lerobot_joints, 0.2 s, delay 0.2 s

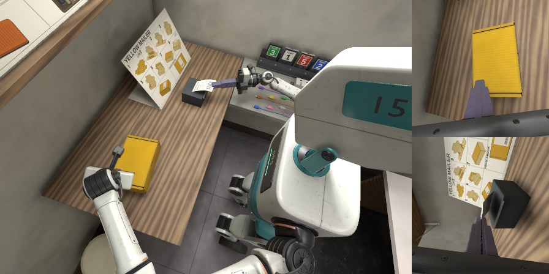R joints 141 137 -142 120 -64 35 33, 449 -377 126, 87 46 -16, -17 -1 -98, 0. L joints 103 41 -99 80 -78 65 -38, 625 186 144, 33 -30 -90, -92 -29 -24, 0. Torso joints 341. Base. Camera 303 302 874, 9 -46 -88, -93 -36 9
{"right_j1.pos": 141.4, "right_j2.pos": 136.8, "right_j3.pos": -141.6, "right_j4.pos": 119.7, "right_j5.pos": -64.5, "right_j6.pos": 35.4, "right_j7.pos": 33.0, "right_grip.pos": 0, "left_j1.pos": 103.0, "left_j2.pos": 41.3, "left_j3.pos": -99.5, "left_j4.pos": 79.7, "left_j5.pos": -78.0, "left_j6.pos": 64.6, "left_j7.pos": -37.9, "left_grip.pos": 0, "t1.pos": 340.9, "forward.pos": 0.0, "left.pos": 0.0, "turn_left.pos": 0.0}

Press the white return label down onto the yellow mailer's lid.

{"right_j1.pos": 145.6, "right_j2.pos": 126.3, "right_j3.pos": -145.2, "right_j4.pos": 120.5, "right_j5.pos": -57.2, "right_j6.pos": 36.8, "right_j7.pos": 29.8, "right_grip.pos": 0, "left_j1.pos": 103.1, "left_j2.pos": 41.3, "left_j3.pos": -99.5, "left_j4.pos": 79.9, "left_j5.pos": -78.1, "left_j6.pos": 64.6, "left_j7.pos": -37.8, "left_grip.pos": 0, "t1.pos": 340.8, "forward.pos": 0.0, "left.pos": 0.1, "turn_left.pos": 0.0}
